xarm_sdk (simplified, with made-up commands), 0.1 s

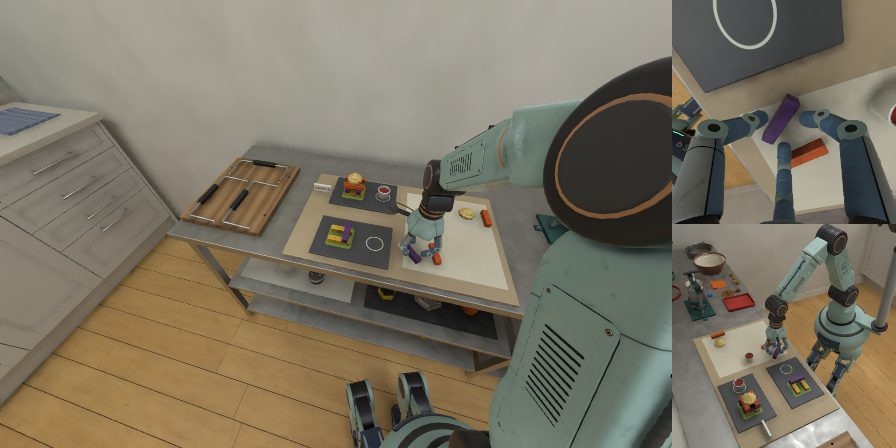R 406 -83 42, 0 0 -100, 32 -95 0, 41, tips 0 -29 147, 24 15 146, -25 15 146. Base. Camera 60 199 581, 66 -9 -75, -14 -99 0
arm.set_servo_cartesian([405.9, -83.4, 42.3, -180.0, 0.3, 18.9])
arm.set_gripper_position(248)
arm.move_thumb(0.0, -29.2, 146.6)
arm.move_index(24.5, 14.6, 146.1)
arm.move_middle(-24.5, 14.6, 146.3)
base.move(0.0, 0.0, 0.0)

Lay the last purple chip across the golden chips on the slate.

arm.set_servo_cartesian([404.9, -83.2, 31.3, -180.0, 0.2, 18.9])
arm.set_gripper_position(264)
arm.move_thumb(0.0, -30.5, 146.6)
arm.move_index(25.7, 15.4, 146.1)
arm.move_middle(-25.7, 15.5, 146.3)
